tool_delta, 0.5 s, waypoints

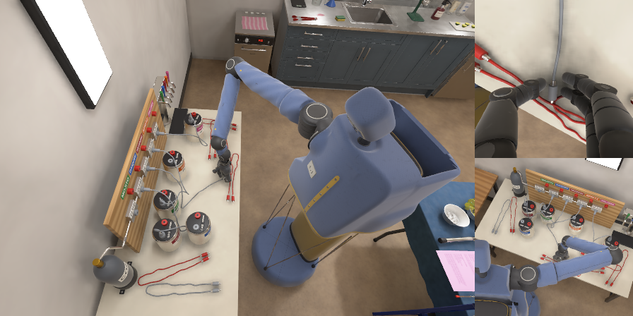R -4 1434 832, 1 100 -1, -54 1 84, 27, tips 0 -25 177, 15 24 178, -15 24 178. Base. Camera 1460, 5 82 57, 100 -6 0

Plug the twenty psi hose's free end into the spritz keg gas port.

R488500501500500500501t500499500i500500500m500500500 B500500500
